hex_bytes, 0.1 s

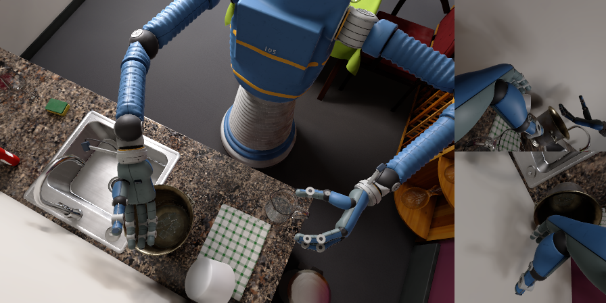R -287 888 87, 8 -14 -99, 1 99 -14, 148, tips 27 -12 198, 37 162 200, 7 161 199, -22 162 194. L 252 973 159, -98 16 10, 10 1 99, 120, tips 27 -2 199, 37 -148 200, 7 -148 200, -22 -148 194. Camera 2220, 0 93 37, 100 -1 0

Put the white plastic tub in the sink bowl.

80080080080080080003F8017EF7FF7FE80E80580080D801800800800800800800800800800374800800800800800800800800800800800800
